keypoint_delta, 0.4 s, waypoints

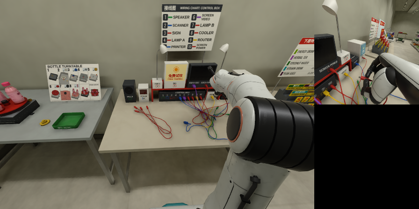R 423 442 694, 0 86 52, 97 -14 22, 0, tips 24 52 154, 26 79 157, 9 64 89, -15 61 79, -32 60 72. Base. Head -3 37. Camera 622, 0 60 80, 100 0 0

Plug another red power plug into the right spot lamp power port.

R568515543500503496510504492t501508497i501493497m500500500r500500499l501500500 B500500500
